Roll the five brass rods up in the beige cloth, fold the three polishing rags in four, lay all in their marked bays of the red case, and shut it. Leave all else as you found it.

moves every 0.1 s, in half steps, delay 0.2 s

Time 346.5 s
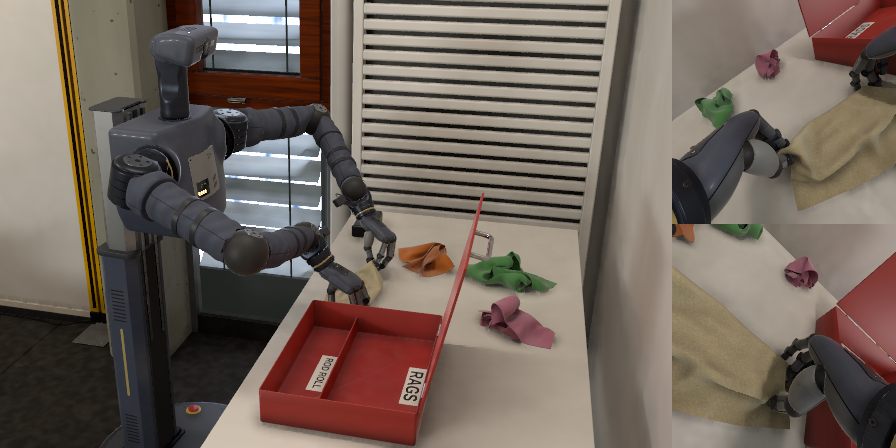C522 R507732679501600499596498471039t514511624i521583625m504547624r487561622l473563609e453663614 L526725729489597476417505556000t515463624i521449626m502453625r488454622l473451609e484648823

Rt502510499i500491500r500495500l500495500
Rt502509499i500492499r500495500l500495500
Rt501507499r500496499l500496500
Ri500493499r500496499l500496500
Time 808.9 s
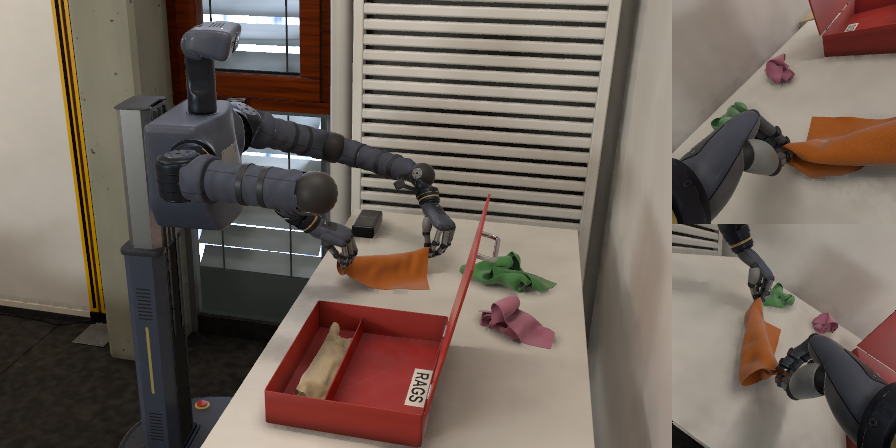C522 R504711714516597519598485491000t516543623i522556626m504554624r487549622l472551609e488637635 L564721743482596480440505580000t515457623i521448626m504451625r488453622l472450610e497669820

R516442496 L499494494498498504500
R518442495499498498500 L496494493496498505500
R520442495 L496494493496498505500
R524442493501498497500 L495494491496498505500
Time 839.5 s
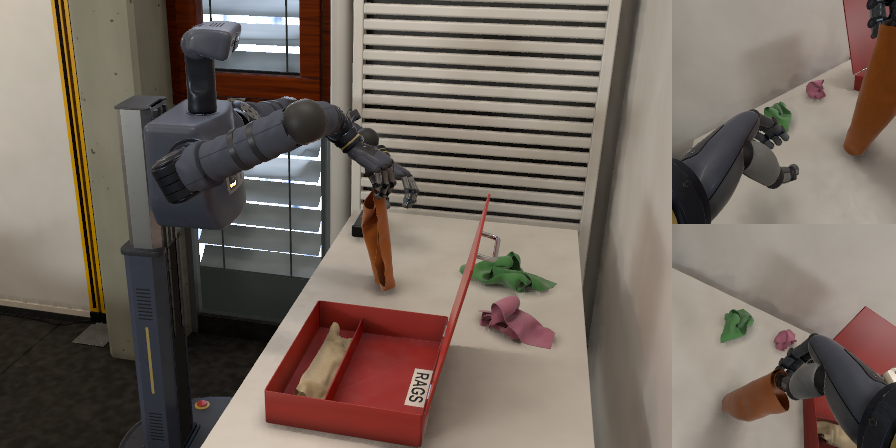C522 R528666716515599508590490457000t516543623i521556626m504554624r487549622l472551609e482603645 L542695769500589455415524547040t516480624i521426625m504425626r488425622l473423609e462650855

hold
hold
hold
hold
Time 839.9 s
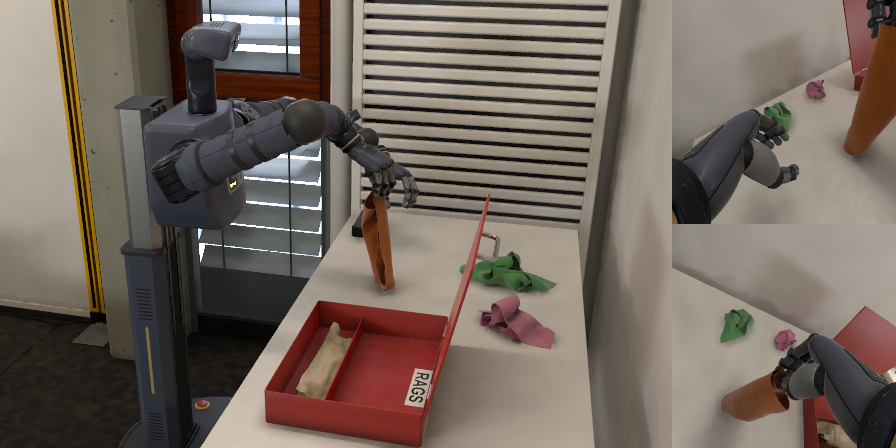C522 R528666716515599508590490457000t516543623i521556626m504554624r487549622l472551609e482603645 L542695769500589455415524547040t516481624i521426625m504425626r488425622l473423609e462650855

hold
hold
hold
hold
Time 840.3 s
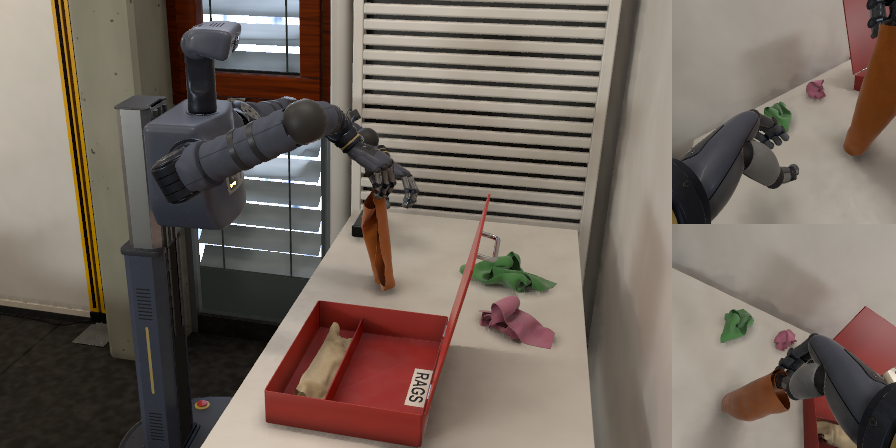C522 R528666716515599508590490457000t516543623i521556626m504554624r487549622l472551609e482603645 L542695769500589455415524547040t516481624i521426625m504425626r488425622l473423609e462650855

hold
hold
hold
hold
hold
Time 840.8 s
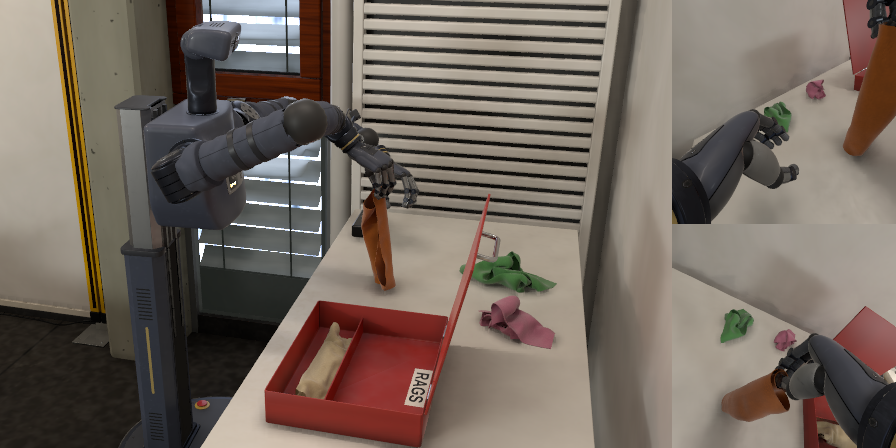C522 R528666716515599508590490457000t516543623i521556626m504554624r487549622l472551609e482603645 L542695769500589455415524547040t516481624i521426625m504425626r488425622l473423609e462650855

hold
hold
hold
hold
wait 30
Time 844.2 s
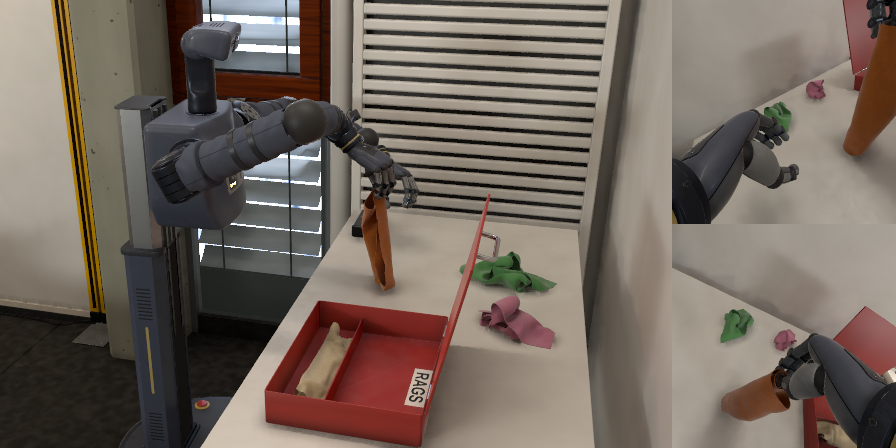C522 R528666716515599508590490457000t516543623i521556626m504554624r487549622l472551609e482603645 L542695769500589455415524547040t516481624i521426625m504425626r488425622l473423609e462650855

hold
hold
hold
hold
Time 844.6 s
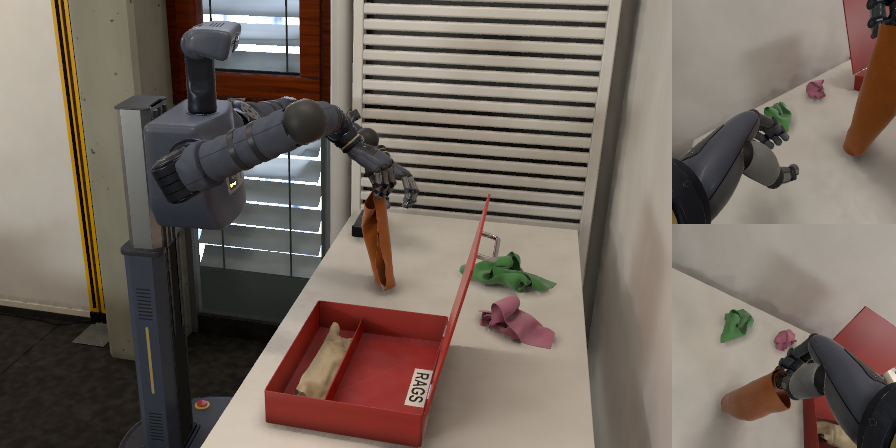C522 R528666716515599508590490457000t516543623i521556626m504554624r487549622l472551609e482603645 L542695769500589455415524547040t516480624i521426625m504425626r488425622l473423609e462650855

hold
hold
hold
hold
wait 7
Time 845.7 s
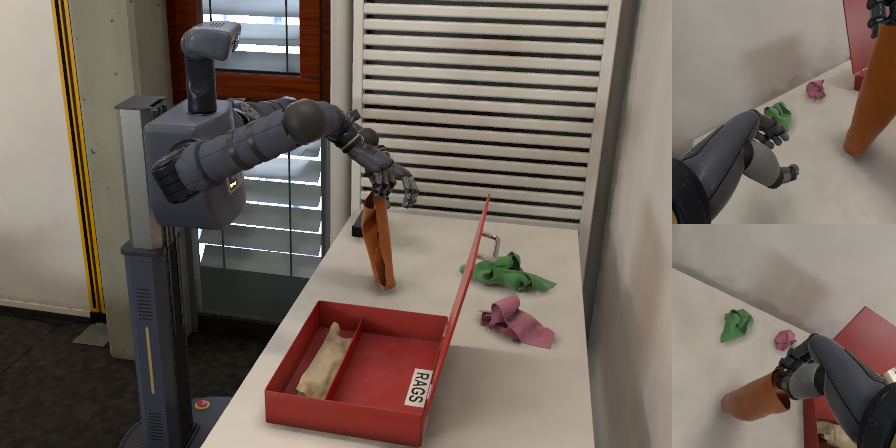C522 R528666716515599508590490457000t516543623i521556626m504554624r487549622l472551609e482603645 L542695769500589455415524547040t516481624i521426625m504425626r488425622l473423609e462650855

hold
hold
hold
hold
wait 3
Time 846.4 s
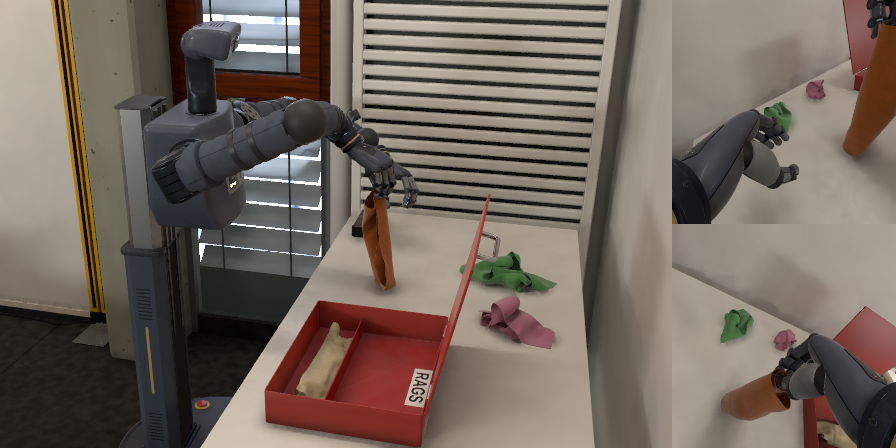C522 R528666716515599508590490457000t516543623i521556626m504554624r487549622l472551609e482603645 L542695769500589455415524547040t516480624i521426625m504425626r488425622l473423609e462650855

hold
hold
hold
hold
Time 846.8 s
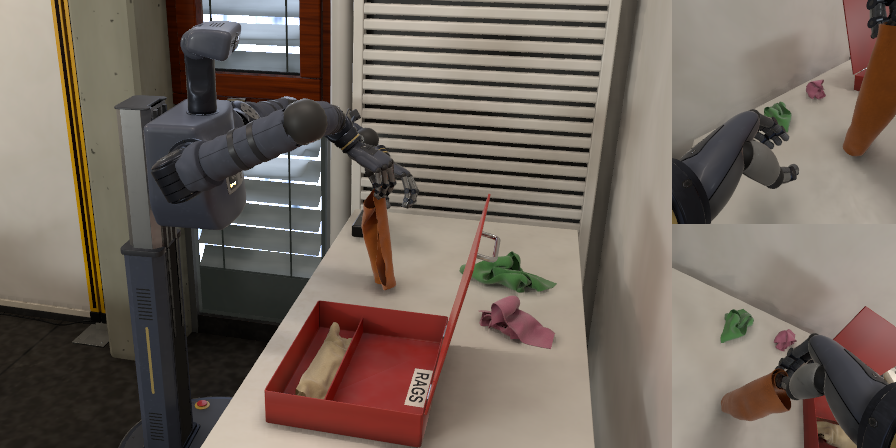C522 R528666716515599508590490457000t516543623i521556626m504554624r487549622l472551609e482603645 L542695769500589455415524547040t516481624i521426625m504425626r488425622l473423609e462650855

hold
hold
hold
hold
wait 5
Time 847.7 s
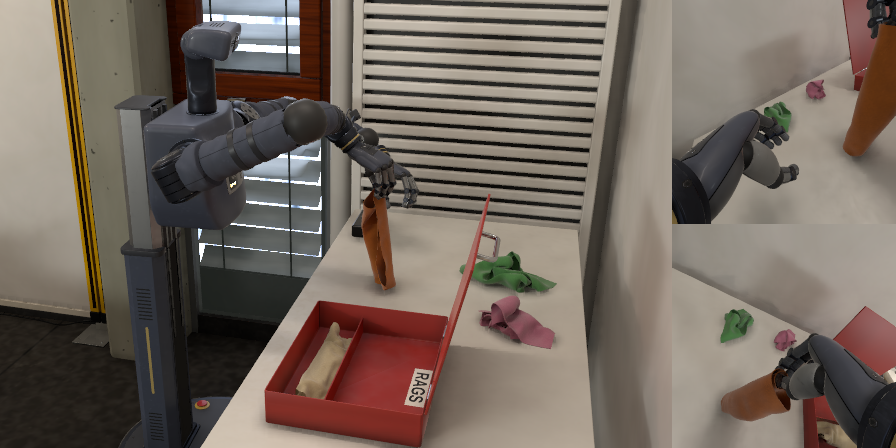C522 R528666716515599508590490457000t516543623i521556626m504554624r487549622l472551609e482603645 L542695769500589455415524547040t516480624i521426625m504425626r488425622l473423609e462650855

hold
hold
hold
hold
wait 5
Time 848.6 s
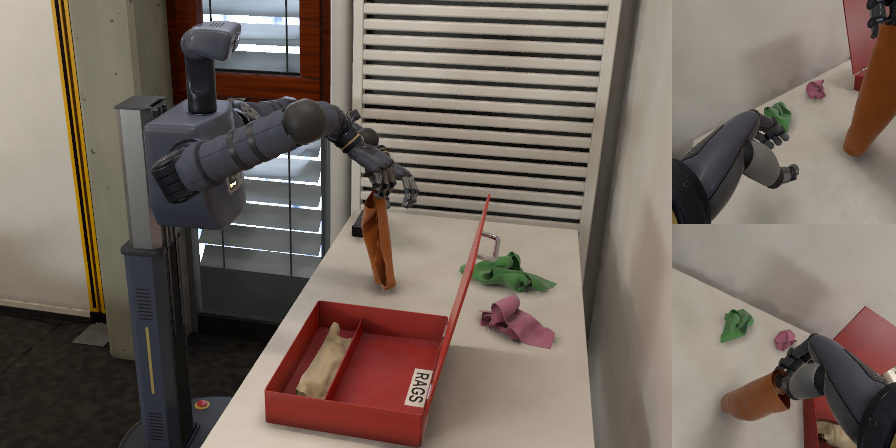C522 R528666716515599508590490457000t516543623i521556626m504554624r487549622l472551609e482603645 L542695769500589455415524547040t516480624i521426625m504425626r488425622l473423609e462650855

hold
hold
hold
hold
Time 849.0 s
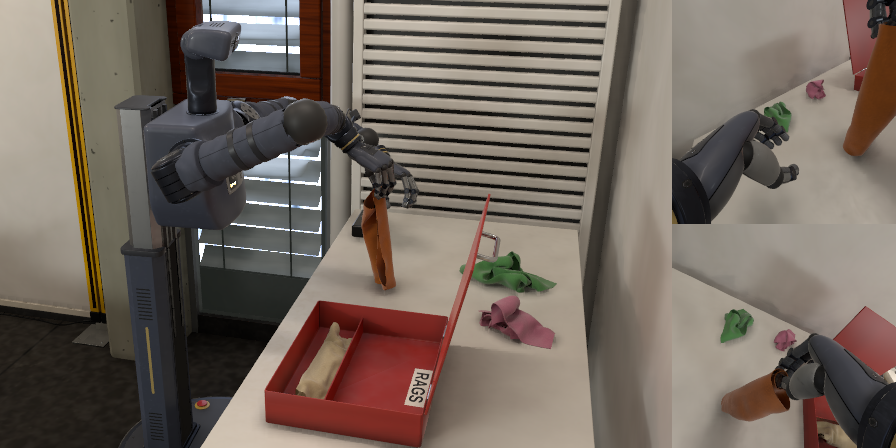C522 R528666716515599508590490457000t516543623i521556626m504554624r487549622l472551609e482603645 L542695769500589455415524547040t516480624i521426625m504425626r488425622l473423609e462650855

hold
hold
hold
hold
hold
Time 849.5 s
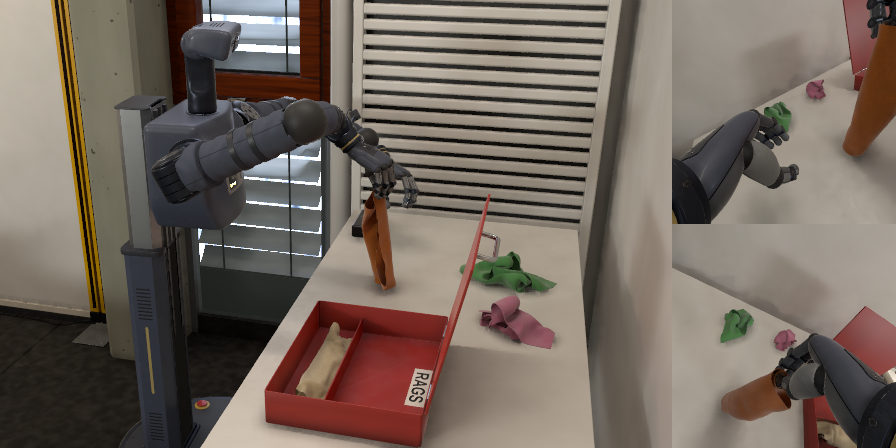C522 R528666716515599508590490457000t516543623i521556626m504554624r487549622l472551609e482603645 L542695769500589455415524547040t516480624i521426625m504425626r488425622l473423609e462650855

hold
hold
hold
hold
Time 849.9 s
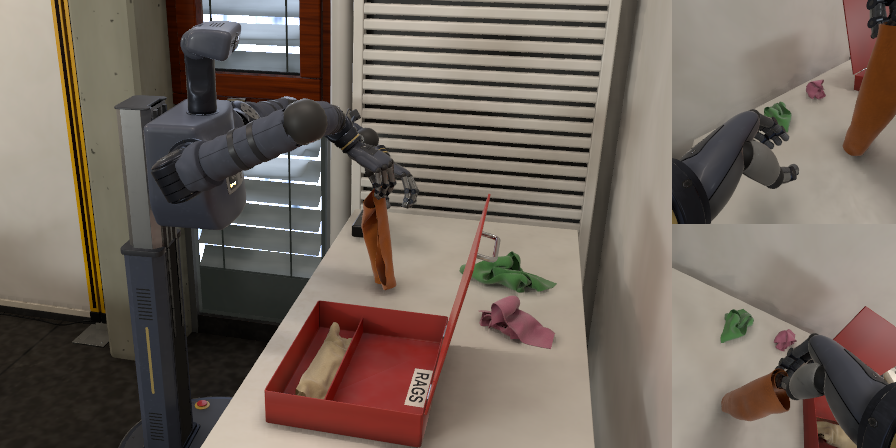C522 R528666716515599508590490457000t516543623i521556626m504554624r487549622l472551609e482603645 L542695769500589455415524547040t516480624i521426625m504425626r488425622l473423609e462650855

hold
hold
hold
hold
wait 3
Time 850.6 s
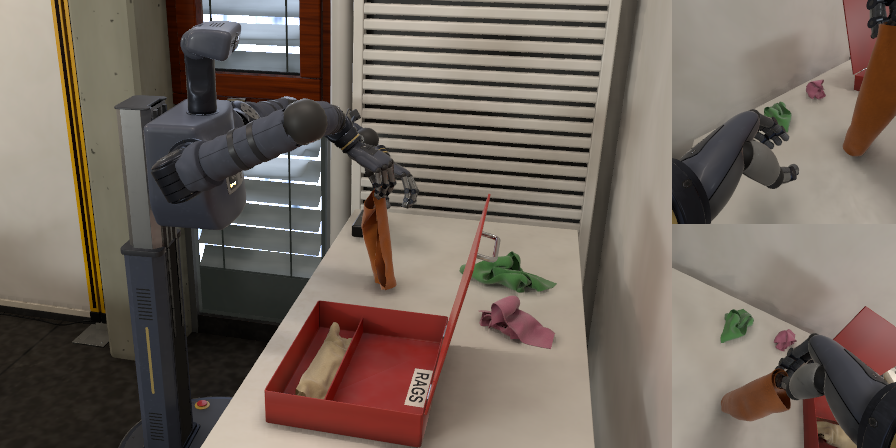C522 R528666716515599508590490457000t516543623i521556626m504554624r487549622l472551609e482603645 L542695769500589455415524547040t516480624i521426625m504425626r488425622l473423609e462650855

hold
hold
hold
hold
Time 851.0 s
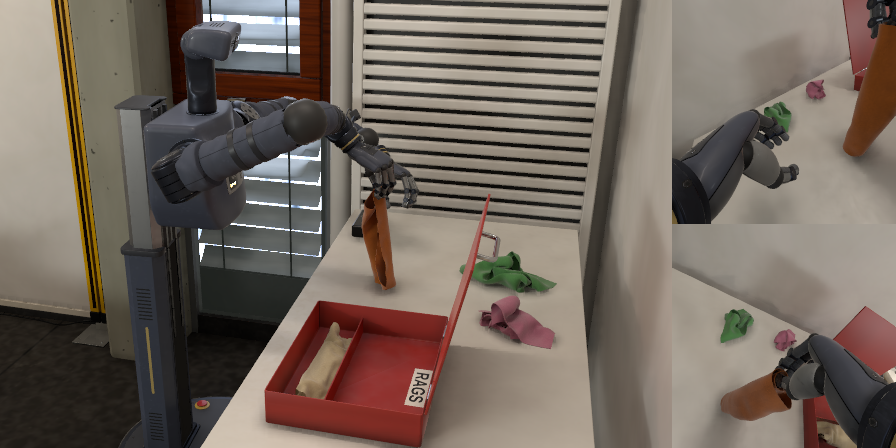C522 R528666716515599508590490457000t516543623i521556626m504554624r487549622l472551609e482603645 L542695769500589455415524547040t516481624i521426625m504425626r488425622l473423609e462650855

hold
hold
hold
hold
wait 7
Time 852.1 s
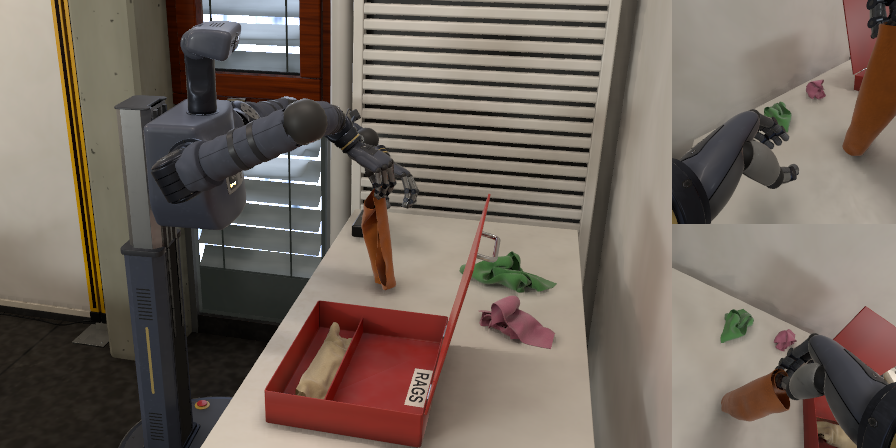C522 R528666716515599508590490457000t516543623i521556626m504554624r487549622l472551609e482603645 L542695769500589455415524547040t516481624i521426625m504425626r488425622l473423609e462650855

hold
hold
hold
hold
R488496491500506500500
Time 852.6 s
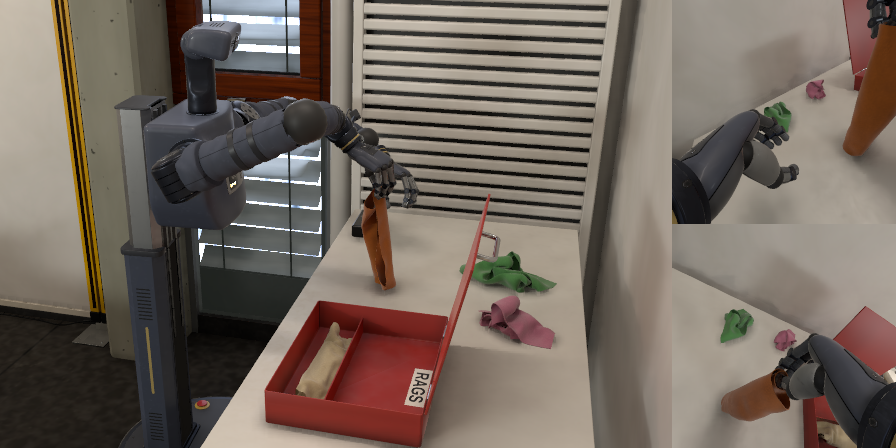C522 R528666716515599508590490457000t516543623i521556626m504554624r487549622l472551609e482603645 L542695769500589455415524547040t516481624i521426625m504425626r488425622l473423609e462650855

R473494481498514501500
R462492473498522504500 L498500501
R456490472496526505500 L497500502
R460492474496528505500e490480510 L498500504
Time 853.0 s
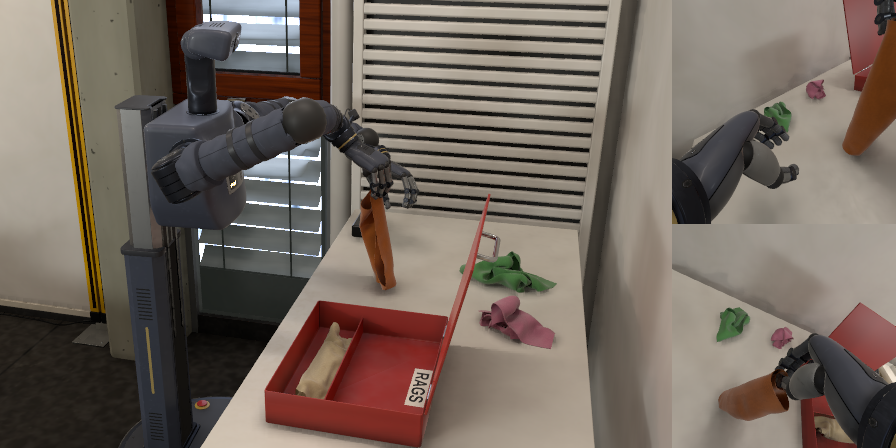C522 R525665714515599507587490452000t516543623i521556626m504554624r487549622l472551609e481602645 L542695769500589455415524547040t516480624i521426625m504425626r488425622l473423609e462650855

R467494478496530505500 L498500504
R474494483497532506500 L499498505
R480494486497530506500
R485496490496530505500e495480528 L500500504
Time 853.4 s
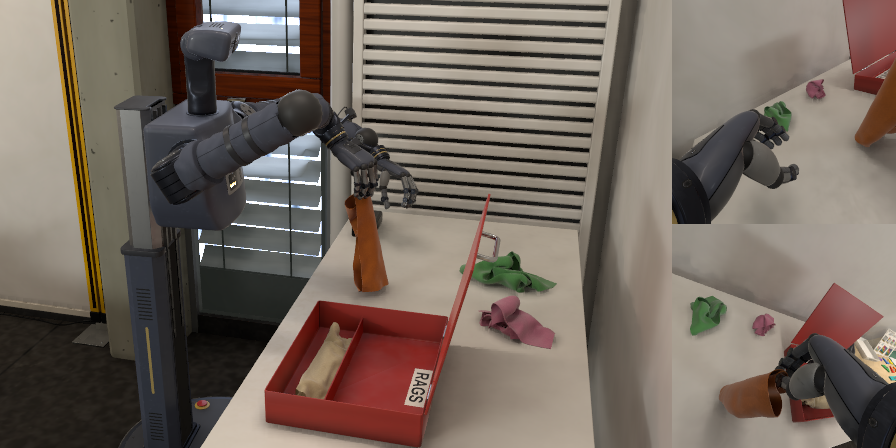C522 R517664708513599502575491435000t516543623i521556626m504554624r487549622l472551609e480598646 L542695770500590455415524547040t516481624i521426625m504425626r488425622l473423609e461650855

R489498493496530505500e489470534 L499500505
R491498496496530505500e494478533 L500500507
R495498499496530505500e496482532 L500500507
R499500498496530505500e493482536 L502500508
